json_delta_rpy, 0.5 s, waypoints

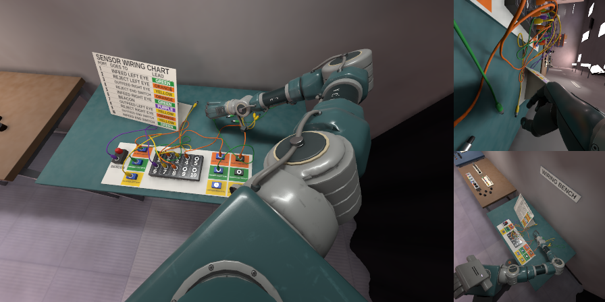R 524 -360 89, 72 -29 -63, 38 93 0, 11, tips 15 28 124, 15 65 125, 7 43 75, -10 40 66, -21 39 60. Base. Head -44 64. Camera 97 -49 695, 31 -30 -90, -70 -72 0

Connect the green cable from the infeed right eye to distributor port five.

{"arm": {"position": {"x": 1.8, "y": -5.1, "z": -69.4}, "rotation": {"roll": 3.0, "pitch": -1.4, "yaw": -0.7}, "thumb": {"thumb_x": 0.1, "thumb_y": 0.1, "thumb_z": 0.0}, "index": {"index_x": -0.2, "index_y": 0.1, "index_z": 0.0}, "middle": {"middle_x": -0.1, "middle_y": 0.0, "middle_z": 0.1}, "ring": {"ring_x": 0.0, "ring_y": 0.2, "ring_z": 0.0}, "little": {"little_x": -0.4, "little_y": 0.6, "little_z": -0.6}}, "base": {"forward": 0.0, "left": 0.1, "turn_left": 0.0}, "head": {"pan": 0.1, "tilt": 0.0}}
